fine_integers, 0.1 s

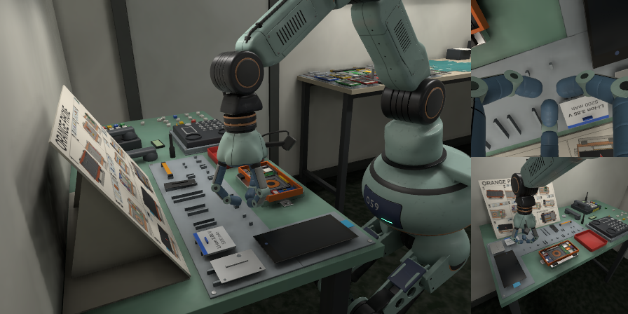R 506 121 47, 0 9 -100, 73 68 6, 17, tips 0 -17 132, 14 8 133, -14 8 133. Base. Camera 739 673 394, -33 -86 -38, -92 38 -4
50626,12134,4706,-12383,-28433,-1350,1666,0,-1654,13247,1416,812,13272,-1394,811,13305,0,0,0

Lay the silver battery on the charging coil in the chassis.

54954,13651,4703,-15940,-26742,-929,1642,0,-1611,13244,1423,824,13266,-1412,743,13295,5,-20,0
